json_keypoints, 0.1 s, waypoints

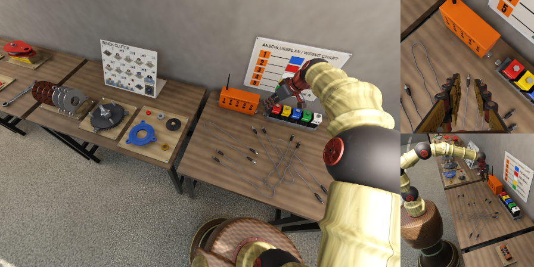R 691 113 267, 23 26 -94, 76 -65 0, 25. Base. Camera 41 218 907, 48 20 -85, 38 -93 0
{"arm": {"points": [663.1, 81.8, 379.2, 673.6, 127.9, 266.7, 707.7, 98.6, 266.8]}, "base": [0.0, 0.0, 0.000]}

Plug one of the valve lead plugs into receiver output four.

{"arm": {"points": [663.2, 81.0, 364.7, 674.1, 127.7, 252.4, 707.8, 98.1, 252.4]}, "base": [0.4, 0.7, 0.000]}
